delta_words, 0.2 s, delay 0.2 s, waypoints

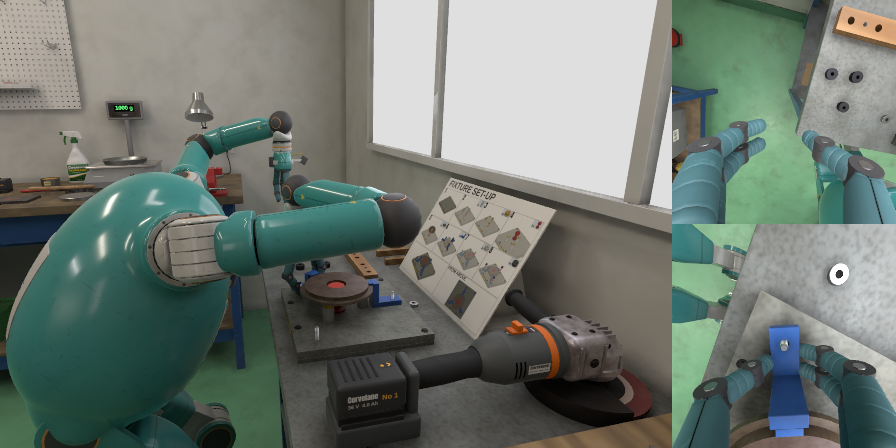R -80 409 939, 3 100 -1, 73 -2 69, 24, tips 0 -19 145, 12 22 146, -12 22 146. L -169 269 1319, 0 100 -1, 38 -1 -92, 39, tips 0 29 146, 12 -27 147, -12 -28 147. Base. Camera 455, 0 26 97, 100 1 0

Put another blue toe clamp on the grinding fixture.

R left 1 down 9 tipaway 0 close 15t500523489i500482494m500481493 L up 1 away 1 tipaway 0 open 1t500500500i500499500m500500500 B500500500
